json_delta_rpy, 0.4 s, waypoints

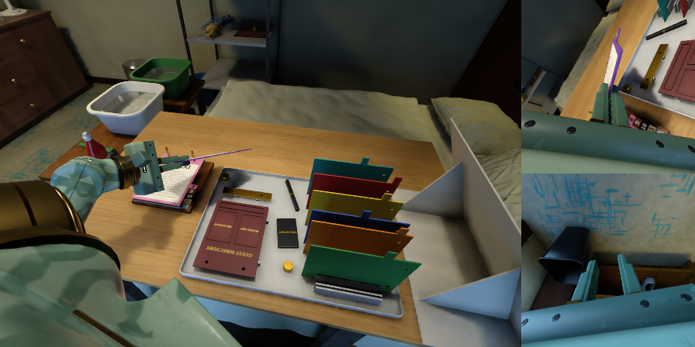R 23 -442 456, 10 -41 -91, 79 59 -18, 30. L 351 472 957, 92 -9 -38, -37 -52 -77, 2. Base. Head 39 46. Camera 134 51 1361, 54 44 -72, 63 -78 0

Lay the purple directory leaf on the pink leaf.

{"right": {"position": {"x": 0.0, "y": -0.1, "z": 0.0}}, "left": {"position": {"x": -28.9, "y": 37.3, "z": -27.6}, "rotation": {"roll": 20.8, "pitch": -7.8, "yaw": 13.6}, "grip": 0.00}, "head": {"pan": -0.1, "tilt": 0.0}}
